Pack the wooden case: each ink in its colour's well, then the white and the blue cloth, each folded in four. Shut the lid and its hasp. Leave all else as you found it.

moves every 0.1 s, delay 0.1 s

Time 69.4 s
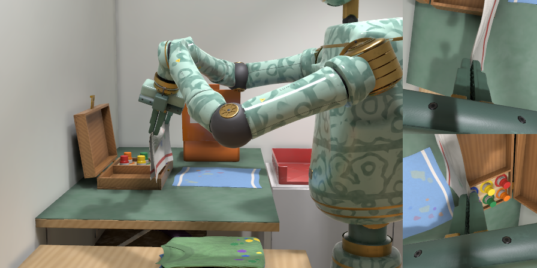C508 R474553652471593524405469506002e532522695 L471552601473589536595531494003e518538527

R452496522501500514500 L451496522501500514500
R450499518501499514500 L449498518501500515500
R451501514501499514500 L451500513501500515500
R453502510501500514500 L453502510500500514500
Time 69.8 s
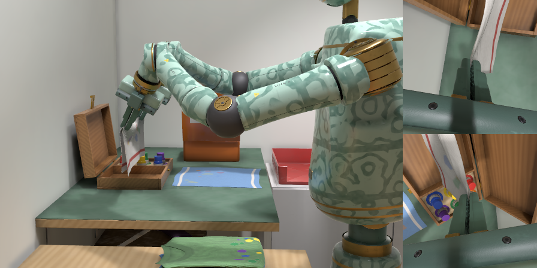C508 R452551663453585525413451505002e532529692 L449549612455581537586550495003e516535540

R457505506501500514500 L457506506500499513500
R463510502501500512500 L463511503501500512500
R479520499501500508500 L479521501501500509500
R495529497 L495530500
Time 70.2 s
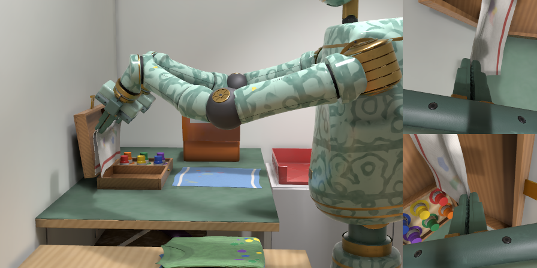C508 R435555666440576526422437505002e530530687 L432553615443573538577563495003e515532547

R508535496500499500500 L508536500500500500500
R515534497499499497500 L515535501500500496500
R521533497499500495500 L521533500500500494500
R525530496499500493500 L525530500500500493500
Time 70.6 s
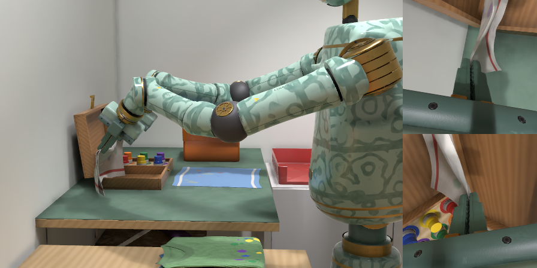C508 R439569665441577526422438504002e532537687 L435567616444574538578562496003e518539547

R527529496500500492500 L528529500500500492500
R528528496500500492500 L529528501499500492500
R529528497500500491500 L529528500499500491500
R529526497499500490500 L529527499500500491500
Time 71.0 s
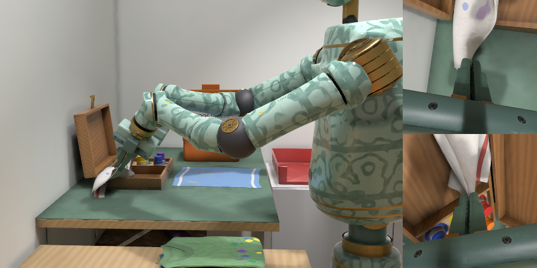C508 R450581663450583525415447505002e537543690 L447579616452580537585553495003e521547544

R529526498499500489500 L529527499500500490500
R529525498499500489500 L529526499499500489500
R526521498500500488500 L526520499499500488500
R520514499500500489500 L521514499499500488500
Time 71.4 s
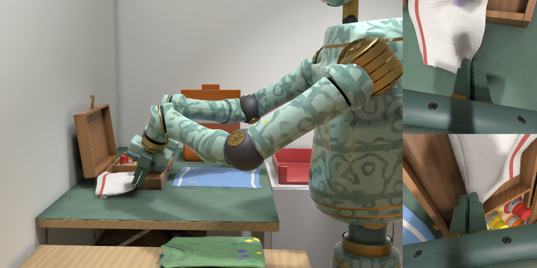C508 R462592663463590524408461505002e541548692 L458590615465586536592540495003e525553542

R511507499499500492500 L512506499500500492500
L504502500
R501499499 L501500500
hold
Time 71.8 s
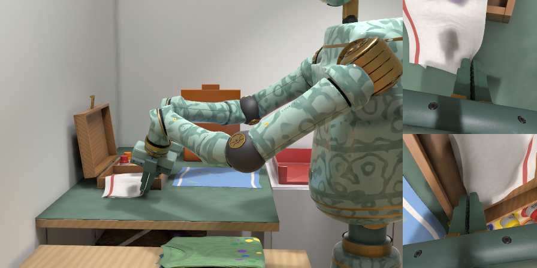C508 R466595662471593524405469505002e541549691 L463593615473589536595531495003e526554542

R500499500500500500513 L500499500500500500513
hold
R500499500 L500499500
hold
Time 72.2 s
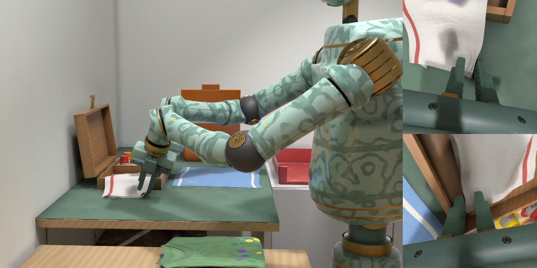C508 R466595662471593524405469505015e541548691 L462593615473589536595531495016e526554542

hold
R500497500 L499497500
R499493500 L499493500
R498487500500500497500 L499487500500500497500
R499481500500500494500 L499481500499500494500
R500474500500500493500 L499474500499500493500
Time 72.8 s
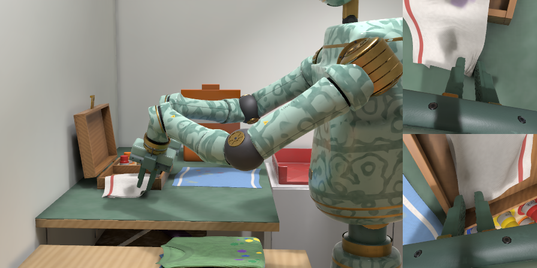C508 R465593662472593524405470505015e540547691 L462591615473589536595531495016e525553543

R500470499499501494503 L500469499500500493504
R497478491497507498500 L500478494501499495500
R494491482494515502503 L500490488501499497512
R490500472491523505500 L499497480502498497500
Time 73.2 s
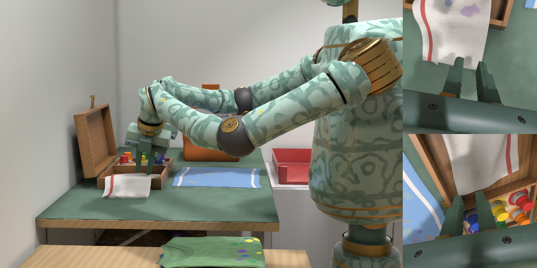C508 R465582662480595523403478507018e535541688 L462580615482592536598521494020e521546544

R487500464489529507504 L498497474503497496512
R486499460487532509500 L497496469503497495500
R486499460487533509505 L497496467503497494511
R485500460487534509500 L497496466503497494500
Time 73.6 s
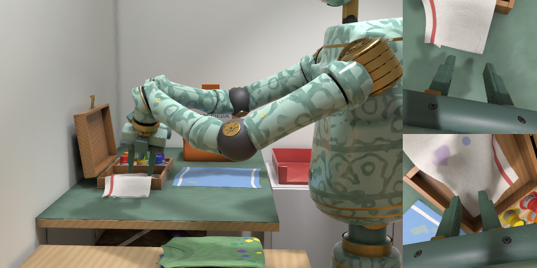C508 R459582647479597516417474549025e531541678 L461578604486591539599516499041e521547537

R484499460487533509504 L497496465504497494512
R485499461487532509500 L497495465504497495500
R485499462487533509504 L497495467503497495509
R485499462487533509500 L497496470503497495500
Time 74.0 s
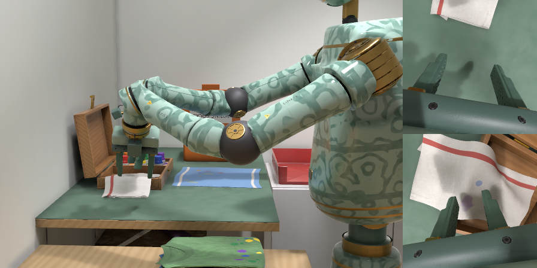C508 R453582631473596509454479586034e528540666 L459577590492590543600508504064e522547527

R485499463487531509500 L497497472503497495504
R488499470489525507500 L499497479502498497500
R492499479492519505500 L499497485501499498500
R496499490496510503500
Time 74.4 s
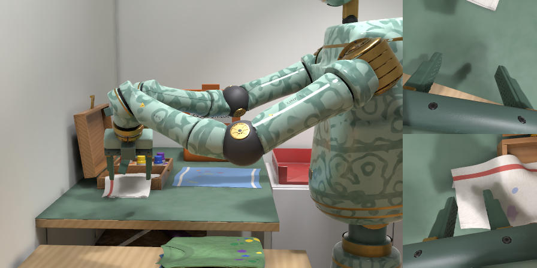C508 R446582616465594505497493600038e526537653 L458575578495588546600501508077e522546520

L500499498
hold
hold
hold
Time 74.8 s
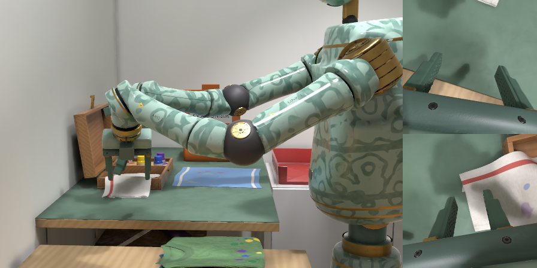C508 R445582613463593505506497600038e526537650 L457575576496588547600500508077e522545519

hold
hold
R501499500
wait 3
R502509498
R504519496
R505529495
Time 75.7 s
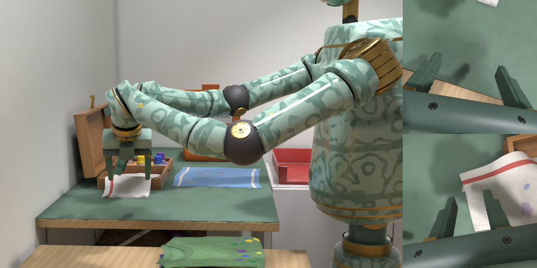C508 R446583613463593505506497600038e526537650 L458575576496588547600500508077e522545519

R504533495
R503531497
R502523499
R501511500
